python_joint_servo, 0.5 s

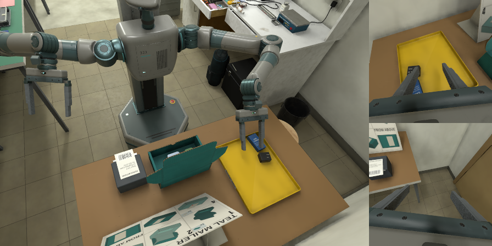R joints 60 108 -19 142 -90 90 65, 380 -513 199, 62 -29 -73, -41 -91 1, 128. L joints 104 48 -97 105 -115 59 53, 766 235 87, 70 -16 -70, -22 -98 0, 72. Torso joints 473. Base. Camera 1040 -271 897, -50 28 -82, 39 92 7
right.servo_j([1.052, 1.878, -0.337, 2.486, -1.573, 1.569, 1.128])
right.gripper.move(0.128)
left.servo_j([1.819, 0.844, -1.700, 1.839, -2.012, 1.038, 0.931])
left.gripper.move(0.072)
torso.move(0.473)
base.move(0.000, 0.000, 0.000)

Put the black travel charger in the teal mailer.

right.servo_j([1.053, 1.879, -0.341, 2.488, -1.575, 1.568, 1.129])
left.servo_j([1.795, 0.910, -1.707, 1.662, -1.852, 0.918, 0.613])
left.gripper.move(0.069)
